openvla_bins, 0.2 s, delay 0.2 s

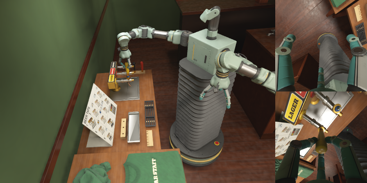R -89 -211 1605, 8 76 64, 99 -13 3, 24, tips 0 -20 146, 18 10 146, -17 10 146. L 431 32 1073, 8 76 65, -100 4 8, 142, tips 0 82 147, 71 -41 147, -71 -41 147. Base. Camera 1204, -8 -76 -65

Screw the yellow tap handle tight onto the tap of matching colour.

128 128 128 135 187 180 17 128 128 128 128 128 128 128 128 128 128 128 128 128 128 128 255 128 128 128 128 128 128 128 128 128 128 128 128
